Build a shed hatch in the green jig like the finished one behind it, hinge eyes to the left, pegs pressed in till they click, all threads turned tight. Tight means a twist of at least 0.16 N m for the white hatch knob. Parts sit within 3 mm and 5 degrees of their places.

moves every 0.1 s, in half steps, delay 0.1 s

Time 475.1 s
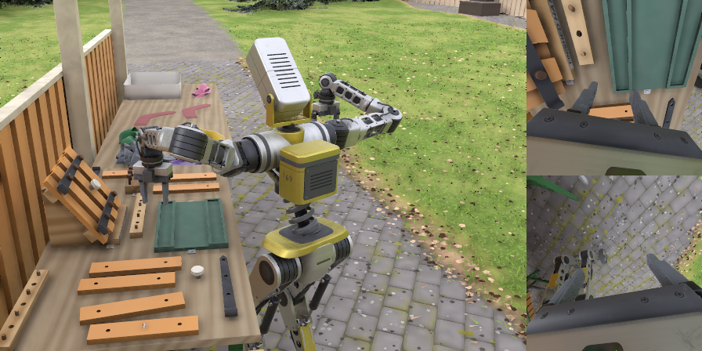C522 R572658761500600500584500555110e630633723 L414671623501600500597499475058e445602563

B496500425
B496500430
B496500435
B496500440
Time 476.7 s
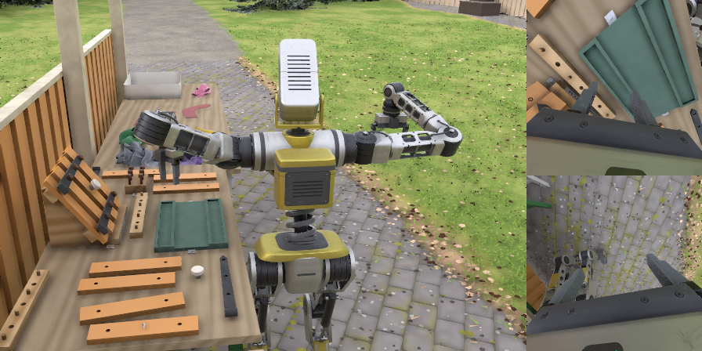C522 R621658713500600500599500514110e657633656 L420671656500600500577500436058e424602583

B472500500
B488500501
B499500507
B503500519
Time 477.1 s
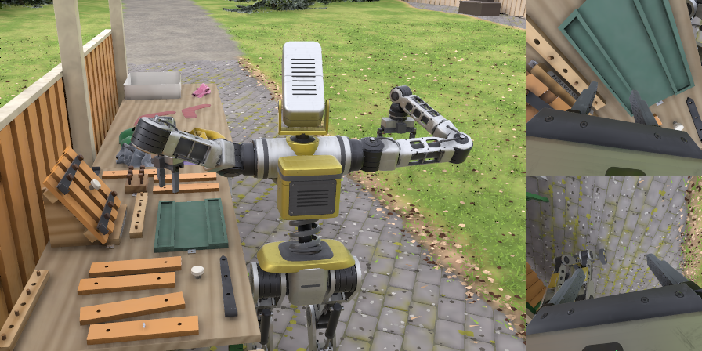C522 R622658703500600501599500514110e658633649 L421671645500600500577500436058e425602574

B502500533
L499500496 B500500546
R498500500 B500500556
B500500564
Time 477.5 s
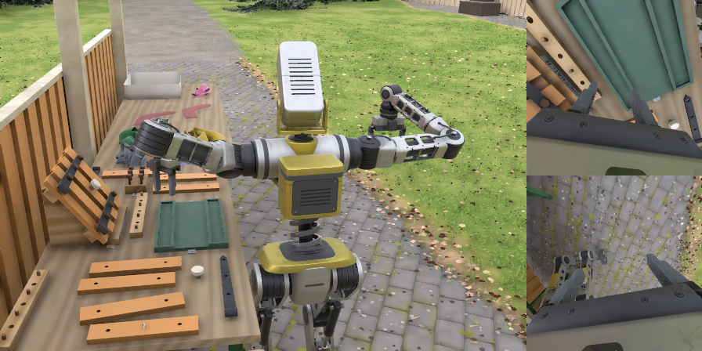C522 R611658714500600500597500525110e652633666 L418671633500600500584500446058e432602561

B500500569
B499500572
R500500500 L500500498 B499500572
B500500570
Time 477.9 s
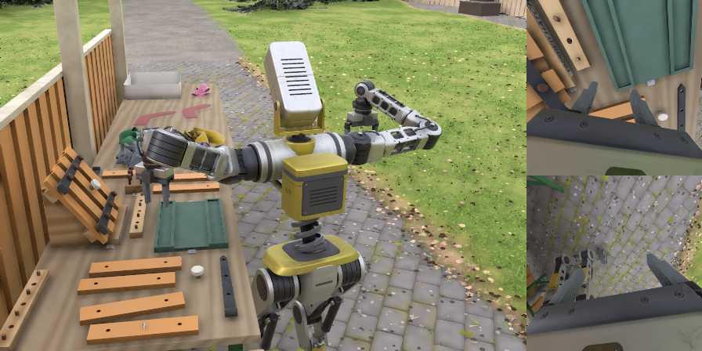C522 R588658729500600500589500545110e638633692 L417672608500600500594500465058e447602540

B500500565
B500500557
B500500546
B500500535
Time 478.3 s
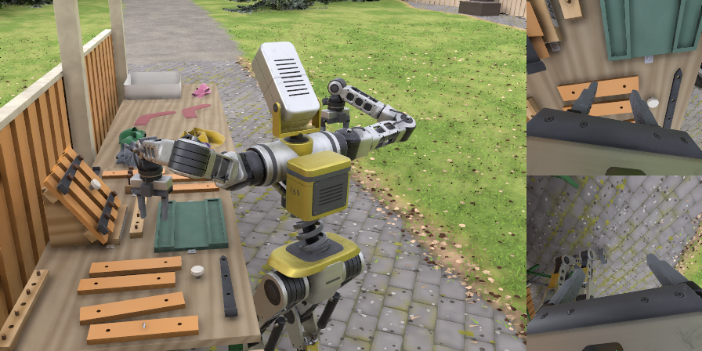C522 R565658738500600500579500562110e623633710 L421672586500600500599500483058e462602526

R502500500 L498500502 B500500522
B500500509
R502500500 L500500502
L500500502
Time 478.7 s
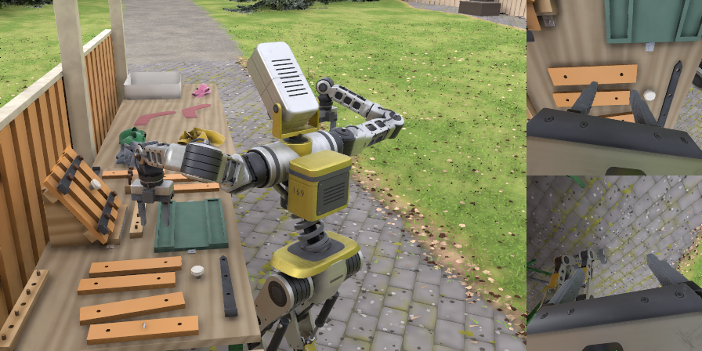C522 R559658740500600500575500566110e619633713 L422672580500600500599500489058e465602524

hold
hold
L483500487500498500500
L461500472500496500500
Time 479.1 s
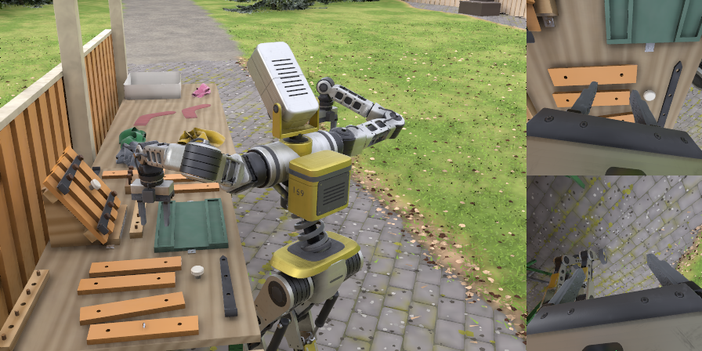C522 R559658739500600500575500566110e619633713 L422672580500600500599500489058e464602524

L439502456500494500500
L424504445500494500500
L417506439500492500500
L417510439500492500500
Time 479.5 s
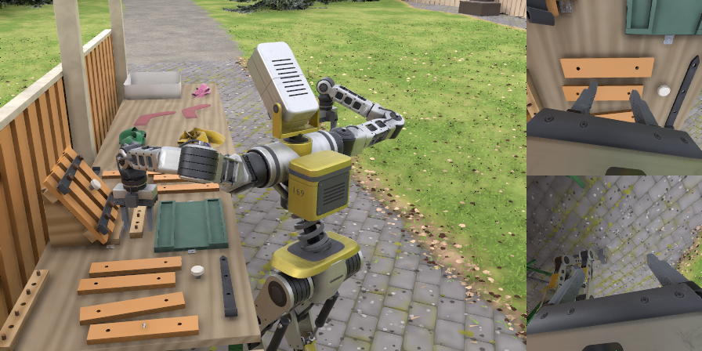C522 R559658740500600500575500566110e619633713 L410672572501600500600499493058e462603524

L417516440498492502500
L417520440498492502500
L417522440498492500500
L419526440498492500500
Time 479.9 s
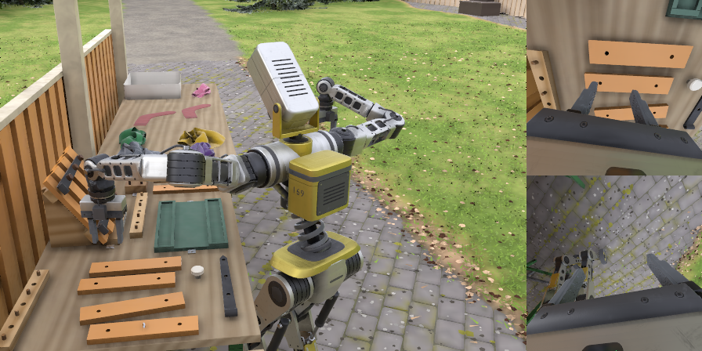C522 R559658740500600500575500566110e619633713 L389676557501600500600499500058e451609526

L420530442500492502500
L420532442500494502500
L420534442498494502500
L420534444498492502500
